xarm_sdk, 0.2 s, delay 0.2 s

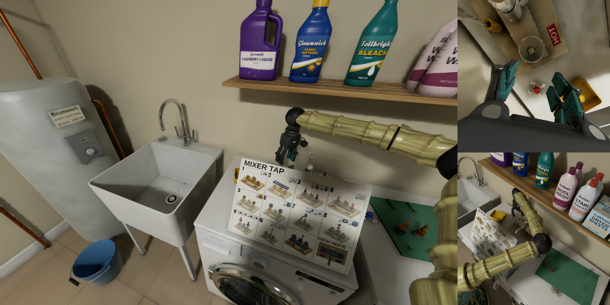R 786 -380 977, 1 0 -100, -31 95 0, 65. Base. Camera 139 -10 1476, 83 -9 -56, -11 -99 0
arm.set_servo_cartesian([786.3, -379.6, 977.3, -179.9, 0.4, -162.1])
arm.set_gripper_position(496)
base.move(0.0, 0.0, 0.0)

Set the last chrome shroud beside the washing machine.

arm.set_servo_cartesian([750.0, -410.6, 987.3, -179.8, -0.3, -162.1])
arm.set_gripper_position(473)
